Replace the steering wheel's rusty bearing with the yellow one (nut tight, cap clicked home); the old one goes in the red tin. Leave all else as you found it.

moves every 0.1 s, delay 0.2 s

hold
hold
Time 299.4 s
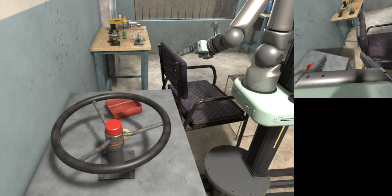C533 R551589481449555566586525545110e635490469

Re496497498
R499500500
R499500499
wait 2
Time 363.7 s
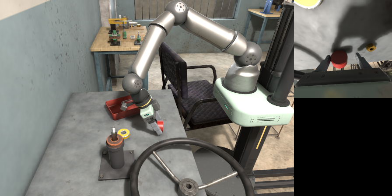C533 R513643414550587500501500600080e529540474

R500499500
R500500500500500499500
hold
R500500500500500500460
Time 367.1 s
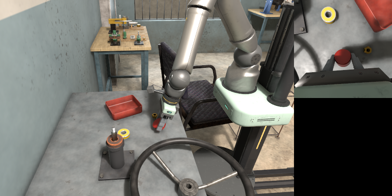C533 R511642415464593501501499600050e561508446

R499500500501501516500
R499500499500500517500
R499499499500500518500
R499498499500500519500
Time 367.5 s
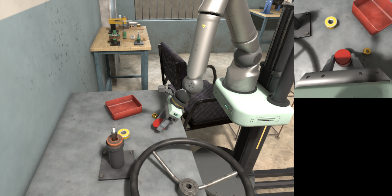C533 R511642415445584502501499600050e564508441

R499499499500500518500
R499500500500500515500
R500502500500500512500
R501506500500500507500
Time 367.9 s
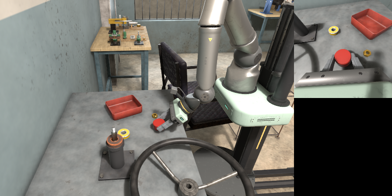C533 R511642414425566501501499600050e559514436

R500508500500500503500
R500507500
R500506501
hold
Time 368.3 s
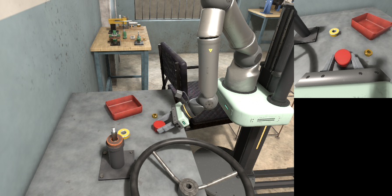C533 R511645414419559501501500600050e554521430

hold
R500500500500500500530
hold
hold
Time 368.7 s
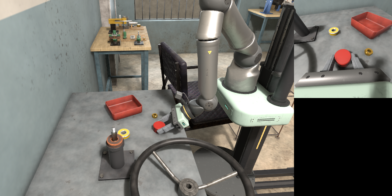C533 R511645414419559501501500600055e554522429

hold
hold
R500494500
R500486500
R499476499
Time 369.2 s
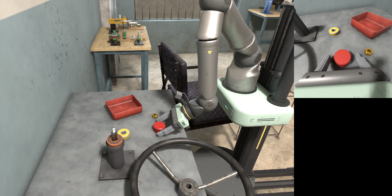C533 R511645414419559501501500600080e554522429

R498468497500499499500
R492462490501497498500
R484460481501495496500
R478463473501494495500
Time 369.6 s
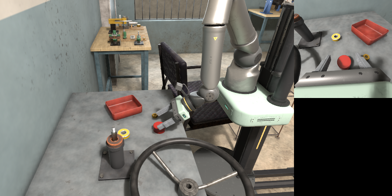C533 R510633413420559500500500600080e561513435

R475466470501493495490
R473470467501493494500
R471472466501493494500
R470474464501492495500
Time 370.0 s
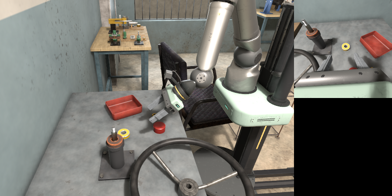C533 R500617401425565494491498600070e573502442

R470477464501492496500
R469481462500492496500
R469484462500492496500
R469491463501492496500
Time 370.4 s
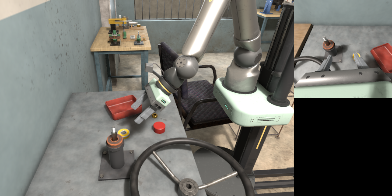C533 R485605383432572485478499597070e571504441

R470500465500493496500
R478513475500495498500
R489524487
R497527494500499500500
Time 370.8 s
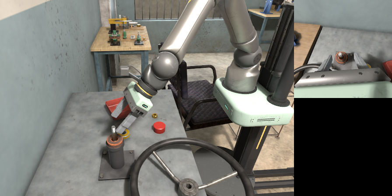C533 R473604369437575480469500595070e562510439

R499526499
R500519501
R501513500
R500506500
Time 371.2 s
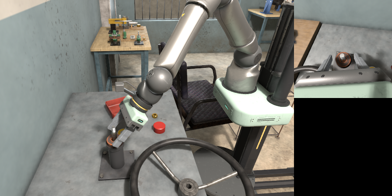C533 R471616367438575479468500595070e556517433

hold
R500500500
R501500500500500500460
R500500500500500500460
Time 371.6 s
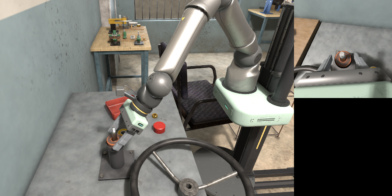C533 R471617367438575479468500595070e556518432

R500500500500500500460
R500500500500500500490
R500500500500500500490
R500500500500500500490
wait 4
R500493500
R500485500
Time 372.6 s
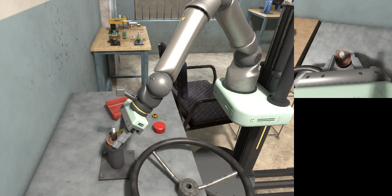C533 R471617367438575479468500595050e556518432

R500475500
R500465500
R502456501
R503467502
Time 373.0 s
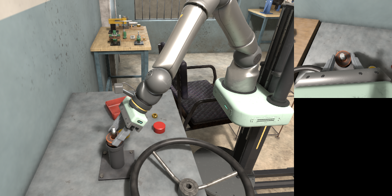C533 R471610367438576479468500595050e557515436

R499482500
R498483503
R499481518500504499500
R499483535500508498500
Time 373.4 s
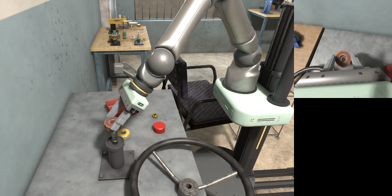C533 R471599367438575479468500595050e559512440

R497494547500512497500
R497504554501515496500
R497510556501516497500
R497513555500516498500
